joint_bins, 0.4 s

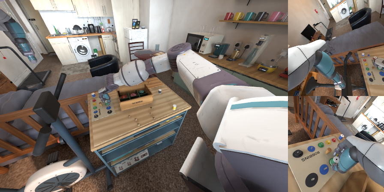R joints 116 51 -116 93 58 -38 54, 831 -285 52, 1 0 -100, 99 14 1, 31, tips 21 32 153, 34 84 155, 9 83 155. L joints 108 11 -47 83 41 -109 47, 832 -41 491, 0 0 -100, -100 0 0, 119, tips 22 14 152, 30 -130 154, 6 -130 154. Torso joints 471. Camera 179 -62 622, 52 -56 -64, -73 -68 0

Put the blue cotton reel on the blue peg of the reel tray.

138 121 131 118 147 118 118 68 128 128 128 128 128 128 128 129 128 128 128 128 127 128 129 128 255 128 128 128 128 128 128 128 128 128 128
